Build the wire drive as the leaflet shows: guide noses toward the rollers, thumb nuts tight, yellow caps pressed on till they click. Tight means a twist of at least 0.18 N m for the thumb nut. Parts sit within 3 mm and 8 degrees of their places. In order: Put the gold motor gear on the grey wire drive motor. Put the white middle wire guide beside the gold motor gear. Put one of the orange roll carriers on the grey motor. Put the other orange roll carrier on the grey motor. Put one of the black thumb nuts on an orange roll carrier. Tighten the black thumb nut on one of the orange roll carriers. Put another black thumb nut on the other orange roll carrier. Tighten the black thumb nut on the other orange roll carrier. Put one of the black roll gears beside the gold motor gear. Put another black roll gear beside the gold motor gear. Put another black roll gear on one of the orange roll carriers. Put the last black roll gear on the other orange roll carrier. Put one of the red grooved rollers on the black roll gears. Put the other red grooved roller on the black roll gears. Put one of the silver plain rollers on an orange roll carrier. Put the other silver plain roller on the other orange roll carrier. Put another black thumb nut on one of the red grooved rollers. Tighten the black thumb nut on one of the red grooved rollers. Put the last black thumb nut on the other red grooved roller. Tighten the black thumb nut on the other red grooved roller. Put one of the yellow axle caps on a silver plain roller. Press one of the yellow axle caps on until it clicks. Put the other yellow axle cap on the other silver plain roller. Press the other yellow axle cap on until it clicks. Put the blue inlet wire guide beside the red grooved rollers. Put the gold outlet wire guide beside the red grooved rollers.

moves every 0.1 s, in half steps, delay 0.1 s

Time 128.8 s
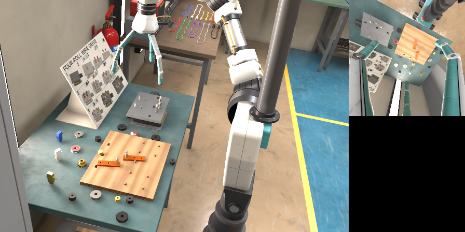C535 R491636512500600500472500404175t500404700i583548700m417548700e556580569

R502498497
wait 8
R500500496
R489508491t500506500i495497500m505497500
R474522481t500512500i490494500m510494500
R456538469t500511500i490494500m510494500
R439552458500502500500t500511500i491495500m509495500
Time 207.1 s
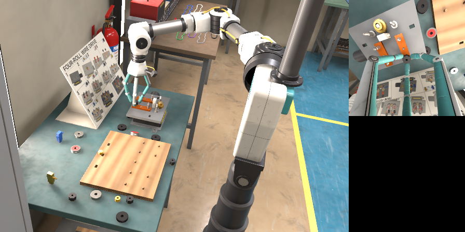C535 R483703563499600500413499451025t500481700i516510700m485510699e565612596

R501498498
Rm499500500
R501498498500478500500
R502498497500436500500e500494500
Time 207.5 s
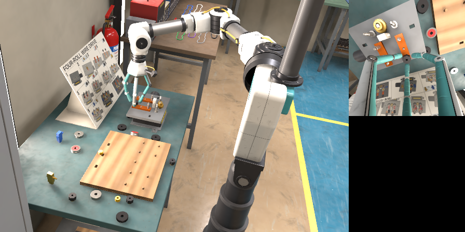C535 R483703563499600500414499449032t500478700i519511700m481511699e565613596

R502496497502396501500
R502496497502372501500
R502498497502364501500
R501498498503364499500
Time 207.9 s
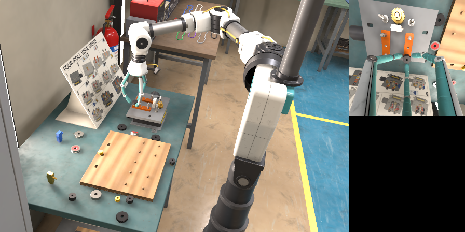C535 R483703563499600500452499412032t500478700i519511700m481511699e565612596

R501498498503362499500
R500498496503362499500e500498500
R502498497500362500500
R502496497500362500500
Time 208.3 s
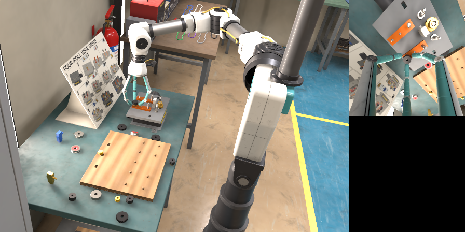C535 R483703563499600500528500404032t500478700i519511700m481511699e565612596

R501496498500362500500
R501496498502362501500
R501498498502362501500e500496500
R502498497502362501500
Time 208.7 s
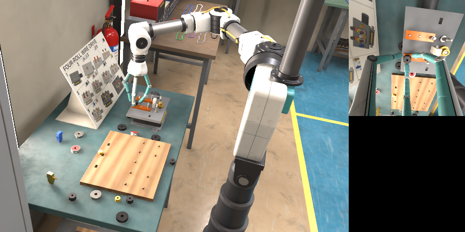C535 R483703563499600500587501451032t500478700i519511700m481511699e565612596

R502498497502362501500
R500496496502362501500
R502498497502362501500
R501498498502362501500
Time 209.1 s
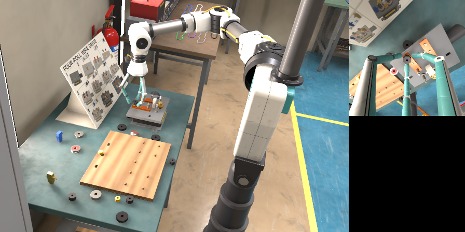C535 R483703563499600500593501536032t500478700i519511700m481511699e565612596

R501498498500362500500e500498500
R501496498500362500500
R501496498502362501500
R502496497502362501500
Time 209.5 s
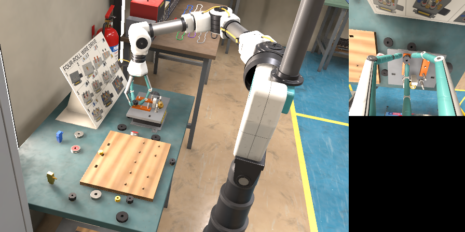C535 R483703563499600499549501587032t500478700i519511700m481511699e565612596

R502498497502362501500
R502498497503362499500
R499498497502362501500e500498500
R501498498500362500500
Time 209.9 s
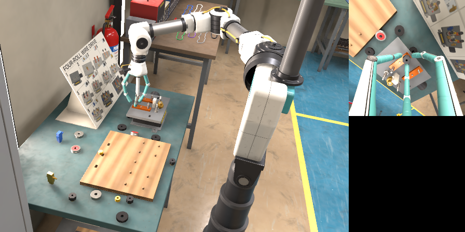C535 R483703563499600500474500596032t500478700i519511700m481511699e565612596

R501496498500362500500
R502496497503362499500
R502498497503362499500
R500498496502362501500e500498500
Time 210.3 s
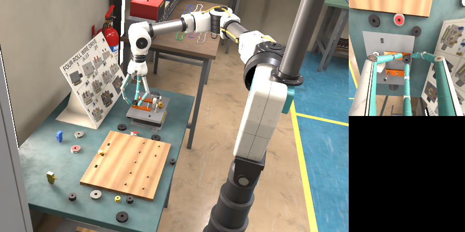C535 R483703563499600500413500550032t500478700i519511700m481511699e565612596

R502498497500384500500
R501496498500426500500
hold
hold
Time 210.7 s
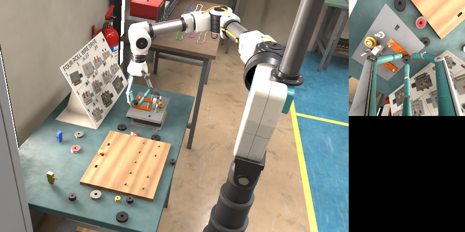C535 R483703563499600500400499493032t500478700i519511700m481511699e565612596

hold
hold
Rt500503500i497498500m502498500
Rt500505500i496497500m504497500
R503498495t500505500i496497500
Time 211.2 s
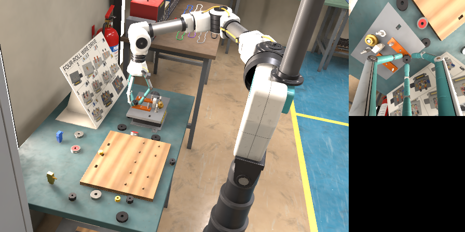C535 R483703563499600500400499490028t500480700i518510700m482510699e564611596

Rt500501500i495497500m504498500
R502496497i495497500m504498500
Rt500502499i498499499m502499499
Rt500509497i491495496m509495496
Rt500515495i483490492m517491493
Rt500517494i478488490m521488491
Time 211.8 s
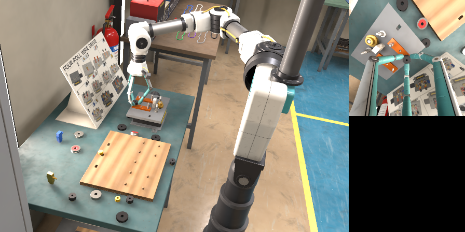C535 R483703563500600500400500491019t500484699i513507699m486508699e565611596

Rt500516495i479488491
R501496498500506500500
R501496498500544500500
R501496498500586500500
R501496498500618500500i478490491
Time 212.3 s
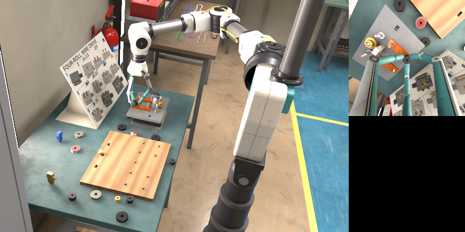C535 R483703563500600500400500502019t500484699i514507699m487509699e565612596

R502496497500632500500
R502496497500636500500e500498500
R501496498500638500500
R501496498500638500500i478491491
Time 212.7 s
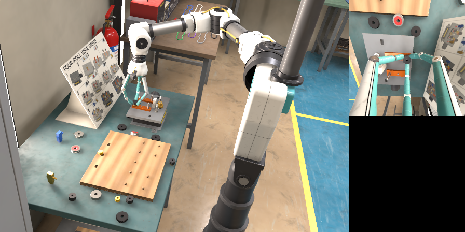C535 R483703563500600500434500575019t500484699i514507699m487509699e565612596

R501496498500638500500
R502496497500638500500
R502496497498638499500e500498500
R502496497498640499500i477492491
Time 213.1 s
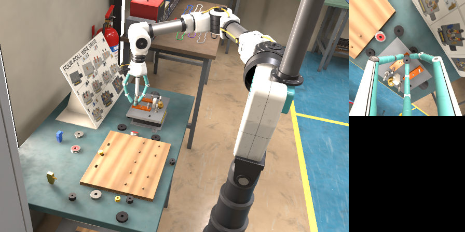C535 R483703563500600500497500600019t500484699i514507699m487509699e565612596

R502496497500640500500
R502496497500638500500
R502496497500638500500i478492492m519487492
R502496497498638499500
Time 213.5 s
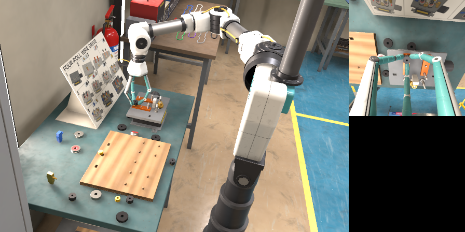C535 R483703563500600499575501566019t500485698i513508699m486509699e565612596

R502496497498638499500e500496500
R502496497500638500500m520487491
R502496497500638500500
R502496497500638500500
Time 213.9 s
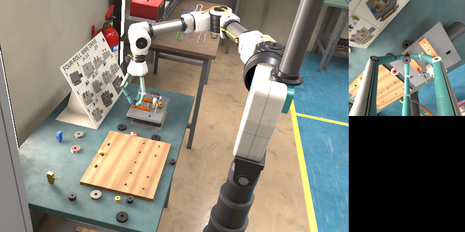C535 R483703563499600499600501494019t500485698i513508699m486509699e565612596

R502496497498640499500
R500496496498640499500
R500496496500638500500e500500500
R500496496500638500500
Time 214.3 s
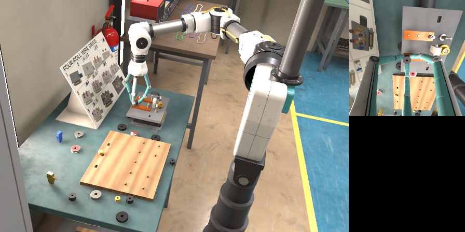C535 R483703564499600499566500425019t500485698i513508699m486509699e565612596

R500496496500638500500
R500496496498638499500
R500496496498638499500e500500500
R500498496500638500500i477493491m521487491
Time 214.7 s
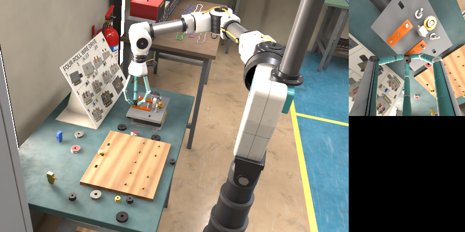C535 R484703563499600499504499400019t500485699i513508699m486508699e565612596

R500498496500640500500
R500496496500640500500
R499496497500632500500m520488491
R499496497500594500500e500498500
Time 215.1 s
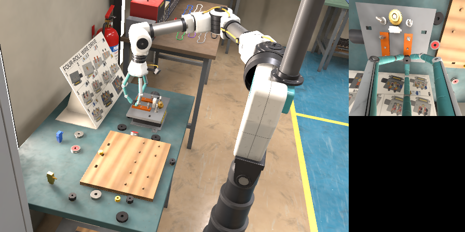C535 R484703563499600500426499433019t500485699i513508699m486508699e565612596

R499496497500552500500
hold
hold
hold
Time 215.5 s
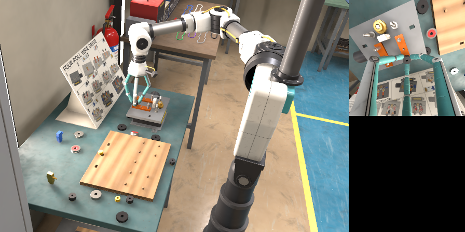C535 R484703563499600500413499451019t500485699i513508699m486508699e565612596

hold
Rt500507498i488496496m511494496
Rt500501500i500500501m500500501
R499496497500500500500t500499500i501501500m499500500
Rt500499500i501501500m499501500
Rt500499499i501501499m499501499
Rt500498499i502502499m498502499
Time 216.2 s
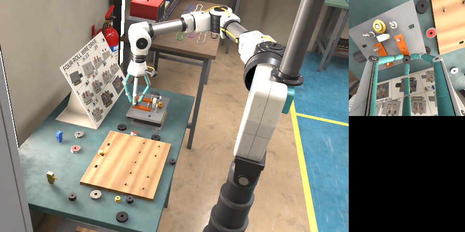C535 R483703563499600500412499452024t500481699i515509699m484509699e564612596

hold
Rt500499500i501501500m498501500
R503498499500476500500i502501501
R503498499500434500500t500499501m499500501
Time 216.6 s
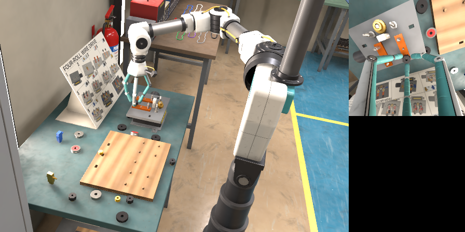C535 R483703563499600500413499451028t500480698i517511699m482511699e564612596

R502498497502396501500t500499501m499500501
R502498497502374501500t500499501i501500500
R502498497502366501500t500499500e500496500
R501498498500362500500
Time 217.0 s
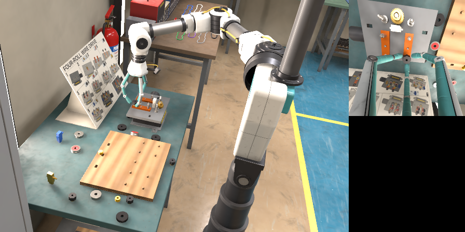C535 R483703563499600500460499408031t500478700i519511700m481511700e565612596

R501496498500362500500
R502498497500362500500
R502498497502362501500
R502498497502362501500
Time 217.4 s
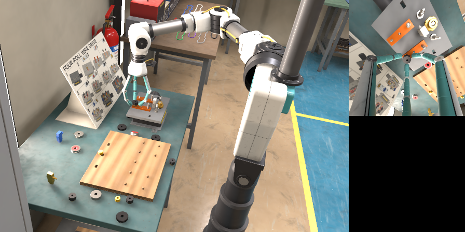C535 R483703563500600499536499407032t500478699i519511700m481511700e565612596

R499496497502362501500e500500500
R499496497502362501500
R501496498502362501500
R502498497502362501500
